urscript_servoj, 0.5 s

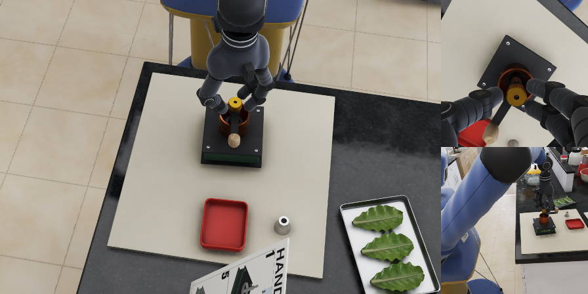R joints 136 14 -107 107 -72 41 60, 622 72 159, 0 -1 -100, -54 84 -1, 28, tips 0 -26 177, 15 24 179, -15 24 178. Torso joints 482. Camera 1299 131 1122, -51 -6 -86, -15 99 2
servoj([2.3795, 0.2461, -1.8602, 1.8698, -1.2653, 0.7185, 1.0443])
rq_move(209)
set_thumb([0.000, -0.026, 0.177])
set_index([0.015, 0.024, 0.179])
set_middle([-0.015, 0.024, 0.178])
set_torso([0.482])

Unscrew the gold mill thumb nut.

servoj([2.3178, 0.2580, -1.7772, 1.8678, -1.3572, 0.6792, 1.9992])
rq_move(210)
set_index([0.015, 0.024, 0.178])
